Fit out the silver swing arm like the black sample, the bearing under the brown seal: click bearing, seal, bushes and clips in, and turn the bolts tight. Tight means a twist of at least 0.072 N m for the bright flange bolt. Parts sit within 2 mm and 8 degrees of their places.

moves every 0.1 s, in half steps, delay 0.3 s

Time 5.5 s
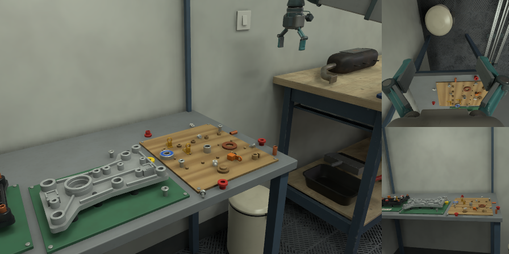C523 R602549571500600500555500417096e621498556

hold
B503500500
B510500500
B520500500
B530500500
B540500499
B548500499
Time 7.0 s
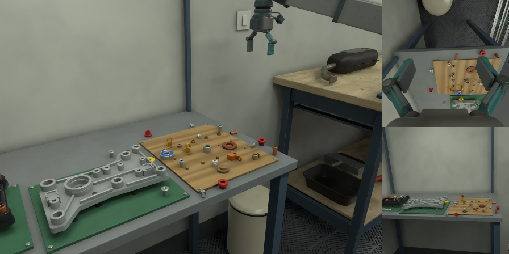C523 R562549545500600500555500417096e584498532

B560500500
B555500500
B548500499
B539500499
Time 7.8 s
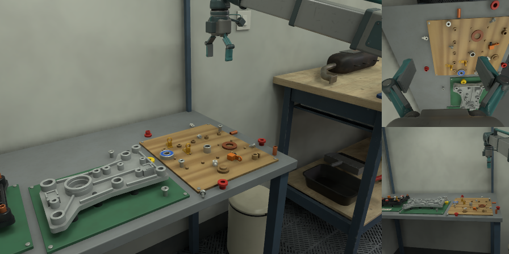C523 R522549519500600500555500416096e542498504

hold
hold
hold
hold
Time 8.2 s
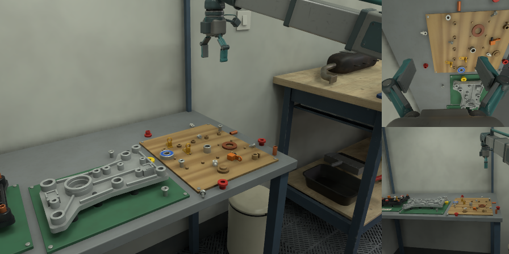C523 R519549516500600500555500416096e538498501

hold
hold
R496502485498506500500
R490506467498516498500
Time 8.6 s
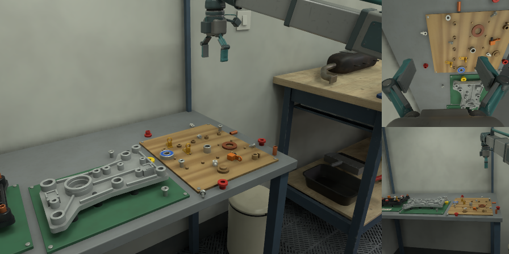C523 R519549517500600500555500416096e538498501

R478512431494532495500
R465518397493546493500
R457522366491560489500
R451524347489568487500
R448526337490574485500
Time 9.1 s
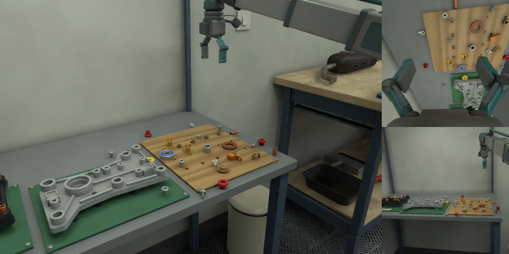C523 R518550512501600499548498412096e536499498

R446526335490576485500
R449526333492576483500
R449526333492576481500
R447526333492574479500
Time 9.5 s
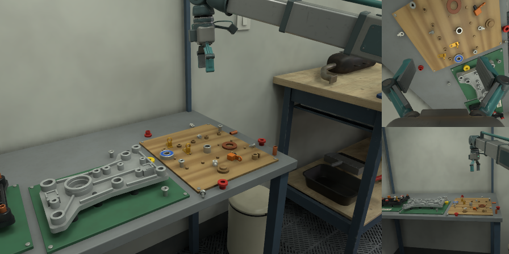C523 R509554486506599491509491401096e525503476

R446526335495574477500
R446528335495574477500
R448528335497574475500
R450526343497570475500
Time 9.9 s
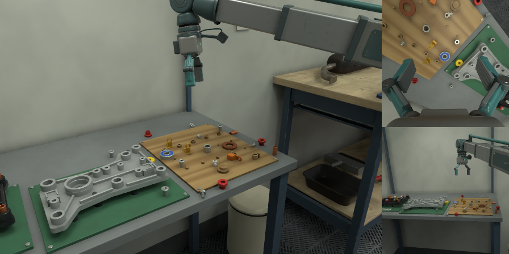C523 R501558462511598485471488405096e517507461

R454522358497564475500
R464518389498550482500
R475512423500536486500
R487506458
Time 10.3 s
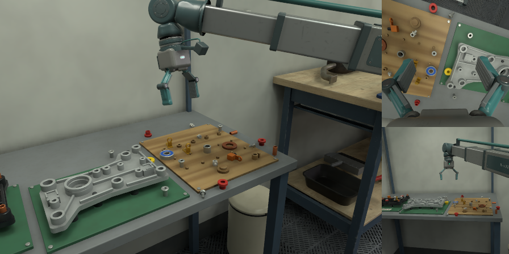C523 R492562435516596477434493425096e506512441

hold
hold
hold
R500500500
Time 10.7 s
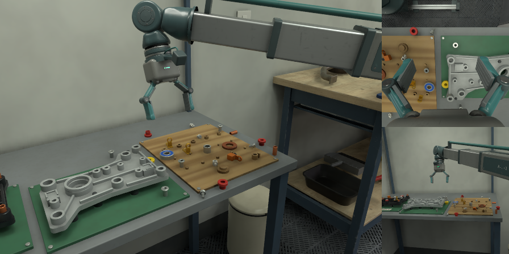C523 R487565420520594473418500442096e500514431

hold
R498504504500502500468
R496512514502504500500
R494526532506508503500
R490546553512512503500
R487566575515516506500
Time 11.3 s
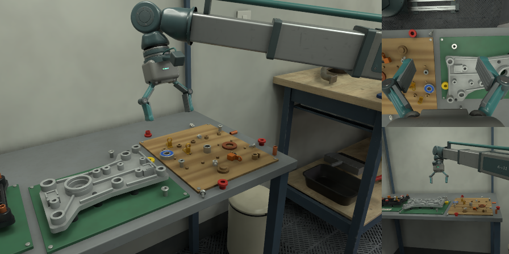C523 R487565419519594472417500444094e500515431

R483584595519520506500
R482594607521522508500
R479598612523524511500
R479600614525526511500
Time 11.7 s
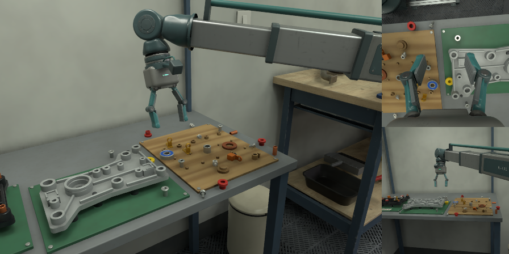C523 R485571426516596476414502448064e500519435

R479600616525526513500
R481594611523524513500
R482586601519522512500
R487570581515518510500
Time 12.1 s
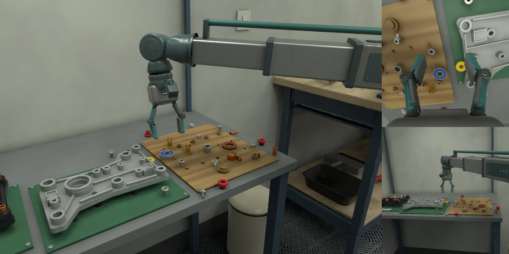C523 R482587444509599486408503461064e501532445

R489550559511514507500
R494532536507508505500
hold
R499506508
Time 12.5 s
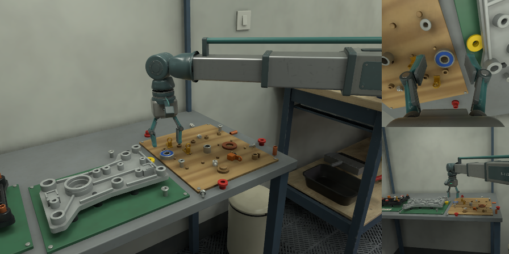C523 R480601461502600496404501473064e502544455

hold
hold
hold
R500508500502504500500
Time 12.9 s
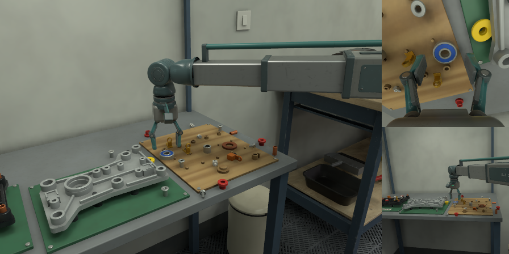C523 R479605466500600499403499477064e502547457

R500518502502510498500
R500530502502512498500
R500536504500512498500
R500530502
R500520502500504500500
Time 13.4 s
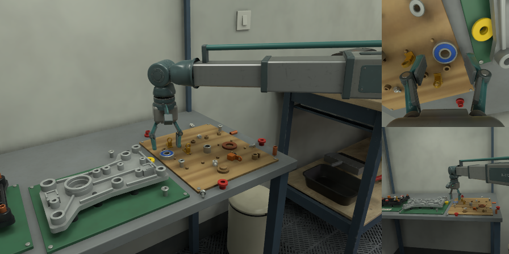C523 R479606466500600500402500478064e502548457

hold
hold
hold
R500500500500500500460
